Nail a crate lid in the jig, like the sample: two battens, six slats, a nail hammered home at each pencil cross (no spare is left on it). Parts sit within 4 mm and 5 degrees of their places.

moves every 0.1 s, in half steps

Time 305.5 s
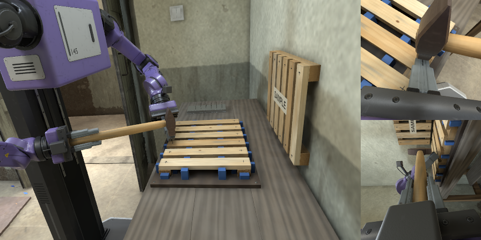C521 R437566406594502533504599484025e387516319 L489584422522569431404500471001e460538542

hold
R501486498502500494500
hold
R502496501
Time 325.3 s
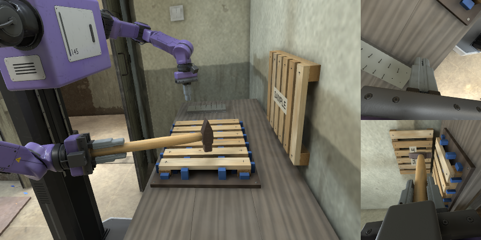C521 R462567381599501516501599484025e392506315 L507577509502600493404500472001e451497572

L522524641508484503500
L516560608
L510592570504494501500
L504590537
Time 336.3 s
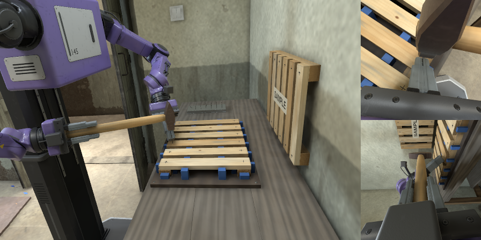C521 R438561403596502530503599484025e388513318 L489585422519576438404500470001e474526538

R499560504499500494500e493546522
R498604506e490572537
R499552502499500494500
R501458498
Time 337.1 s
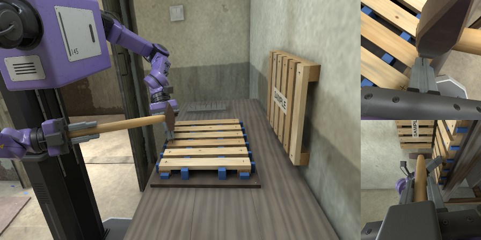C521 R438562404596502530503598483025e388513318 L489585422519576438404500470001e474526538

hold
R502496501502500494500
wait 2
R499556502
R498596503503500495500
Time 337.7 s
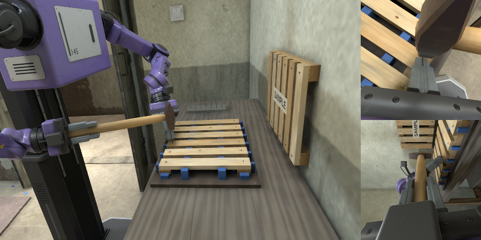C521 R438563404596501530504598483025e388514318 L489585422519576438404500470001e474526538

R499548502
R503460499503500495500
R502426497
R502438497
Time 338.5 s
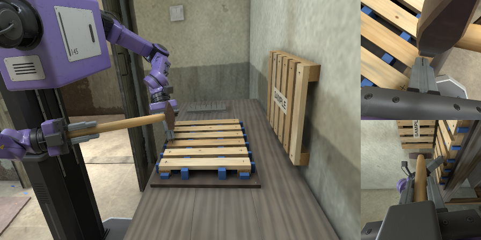C521 R438561403596501530504599484025e388513318 L489585422519576438404500470001e474526538

hold
hold
R502564504e494548523
R504610508e493576539
R505556503
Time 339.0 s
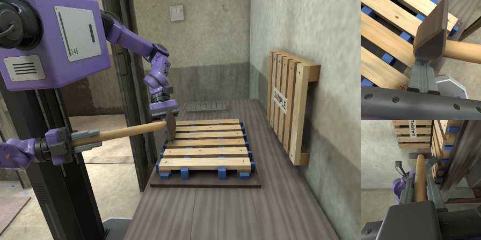C521 R438570404595498530507599484025e388518320 L489585422519577439405500470001e474526538

R506456499
R505418496 L500506500502500501504
R504430498 L500506500502500501490
hold
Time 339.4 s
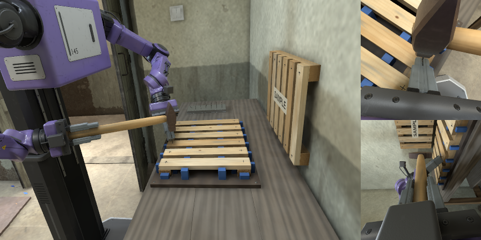C521 R439562404596501530504599483025e388514318 L489585422519577438404500470001e474526538

hold
hold
hold
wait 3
R496560502
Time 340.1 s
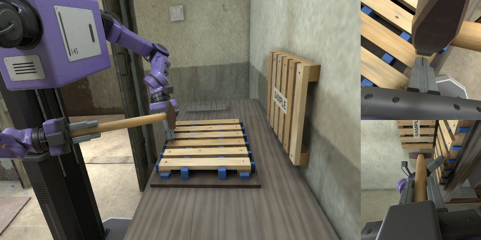C521 R439561404596501530504599484025e388514318 L489585422519577439404500470001e474526538

R492602504
R493552503
R497458498
R501424496
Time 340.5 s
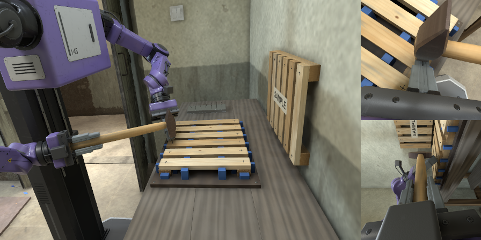C521 R438569404596499530506599484025e388519321 L489585422519577439404500470001e474526538

R502434497
hold
hold
hold
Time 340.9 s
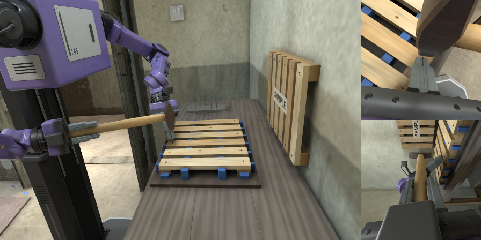C521 R438561404596501530504599484025e388514318 L489585422519577439404500470001e474526538

hold
hold
R499482502505498486500 L499506502502500501512
R498464506510498478500 L498502506
R497450508514498469500 L493480524
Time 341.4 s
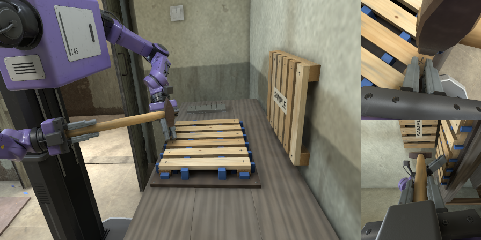C521 R438559404595497530508599485025e388514318 L488585422519577439404500471012e474526538

R497448508514500469500e493516507 L486454549e487472551
R498460506511500476500 L478436575
L472438587
R498490503504500491500 L477456569
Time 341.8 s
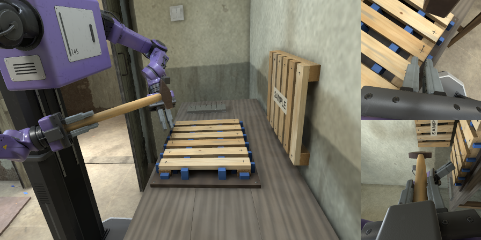C521 R438553405594484530520598491025e387515319 L486577432519577439405500470013e471520548

hold
R500498500
hold
R501498498502500494500
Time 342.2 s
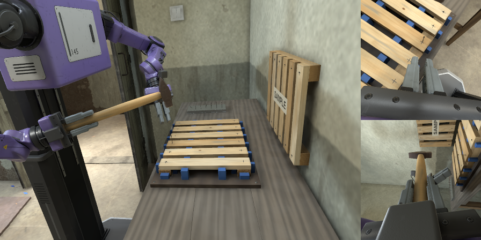C521 R438553405594483530521597492025e387516319 L484574437519577439404500470013e469517553

hold
hold
hold
R500474500503500488500
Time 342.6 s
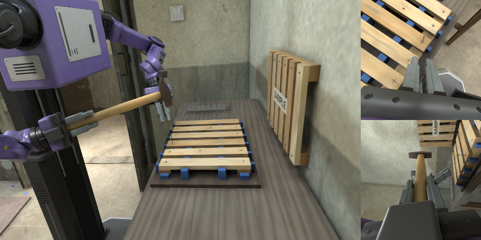C521 R438553405594482530521597492025e387516319 L484574437519577439404500470013e469517553

R500456500507500483500
R499454502507500483500
R499494502503500495500 L499498502
R497634501490500537500
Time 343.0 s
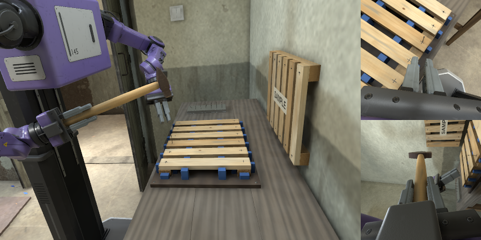C521 R438548405593477529526596494025e388515319 L484574437519577439404500470013e469517553

R494742498479500570500e495552525
R496634499488500535500 L500500500
R498438499506500477500
R500356500512500457500
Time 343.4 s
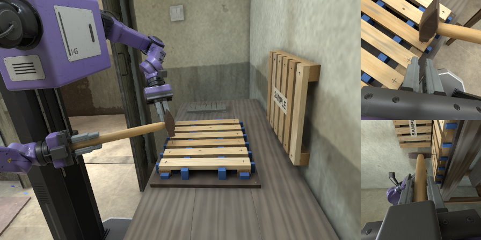C521 R437568405595496530508599488026e387520321 L484574437519577439404500470013e469517553

R504372501
hold
R498480499503500492500
hold
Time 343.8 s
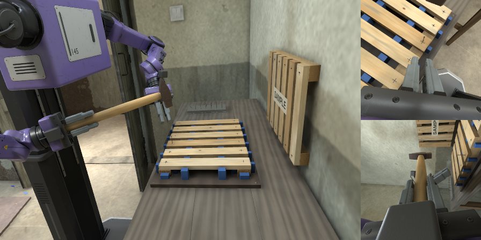C521 R438553405594483530520598492025e388516319 L484574437519577439404500470013e469517553

hold
hold
hold
R480474494508500488500 L514502546502494501500
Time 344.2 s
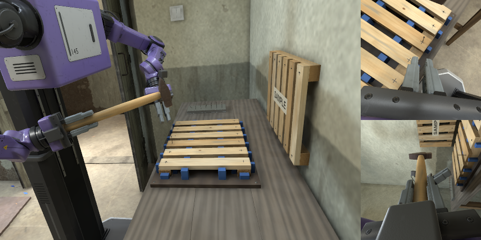C521 R438553405594482530521597492025e388516319 L484574437519577439404500470013e469517553

R464456485513500485500 L527506591502490501500
R463456487511500483500 L539508631502486501500
R482496495506500495500 L543508646502484501500
R524636511490500537500e500540514 L546508650503484499500
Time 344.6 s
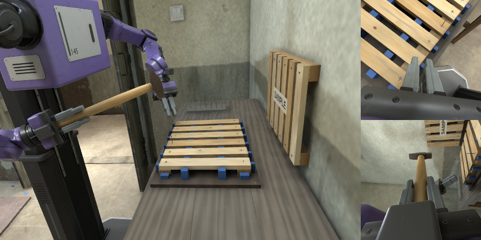C521 R433549403593477528525597496025e387514318 L490575456523578441407499463013e460509564

R551738518479500570500e503568531 L548508649504482501500
R526612508491500530500 L548510646503482502500
R478402490511500466500 L547510648503482502500
R454320486518500445500 L546510650503484502500
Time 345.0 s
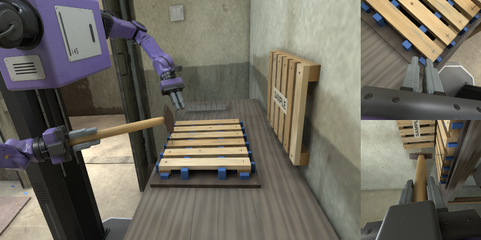C521 R436561404595491529512599492025e387519321 L498577479527579445411499455013e446497574

R470372491514500459500 L546508650504484501500
R516580508495500518500e499530512 L546508650504484501500
R549720517480500564500e505564528 L548508649503482502500
R527608506490500529500e499530512 L548508649503482502500
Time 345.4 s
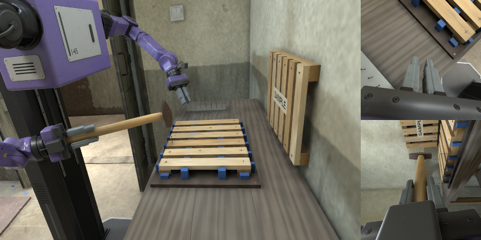C521 R438570405596500529503599490025e387518320 L505578503531581450415500447013e436490577

R482402490511500466500e495472487 L546512645502484501500
R457320485517500446500e494444474 L541534632502486501500
R471374492514500459500 L531554611502488501500
R514586507494500520500 L521552575
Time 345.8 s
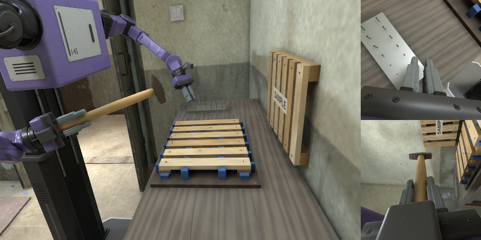C521 R433551403593479529523597496025e386514319 L511584523534581453419499441013e432488578

R546730517479500566500
R518614505491500530500e500534514 L507514514501498498500
R467400487512500465500e490470486 L501504503
R443318481517500446500e487436469
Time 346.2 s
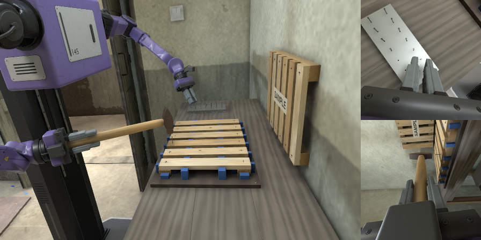C521 R435562403595492529511599492025e387520321 L512587526535581454420500440013e433489578

R466370489514500459500
R524580511495500518500
R568724525479500566500
R534608511491500530500
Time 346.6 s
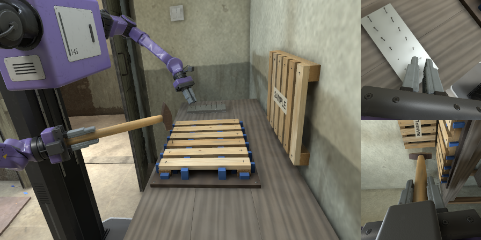C521 R438571405596501529503599489026e387519320 L512587526535581454420500440013e433489578

R473398489512500465500e493470486
R439318480517500446500
R460370487514500459500
R522580510495500518500
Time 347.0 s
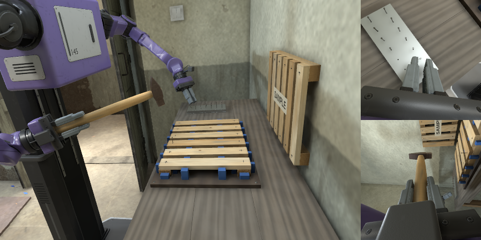C521 R432552403593479529523597496025e386515319 L512587526535581454420500440013e433489578

R566722523479500566500
R537608510491500530500
R473398489512500465500e492470487
R439318480517500446500e483436472
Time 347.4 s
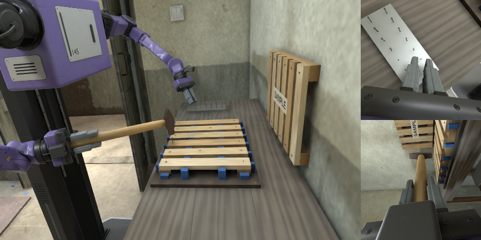C521 R436563404595492529510599492025e387520321 L513587526535581454420500440013e433489578

R460370487514500459500e488458482
R519580511493500517500
R564722524479500566500
R534608511490500529500
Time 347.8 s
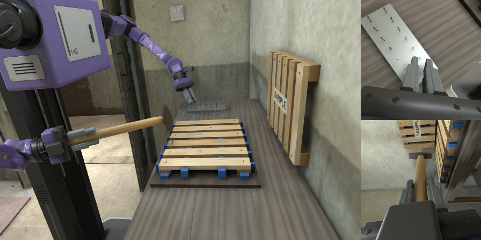C521 R438572405596501529502599489026e387519321 L512587526535581454420500440013e433489578

R472398488512500465500
R439318480517498446500
R460370487513500463500e491454477
R520580509493500524500e497520508
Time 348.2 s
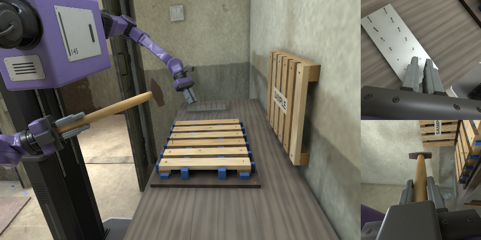C521 R432553403593479529523597496025e387515319 L512587526535581454420500440013e433489578

R566722523478500567500e506566531
R535614512490500532500
R477410491510500468500
R443330481517500451500
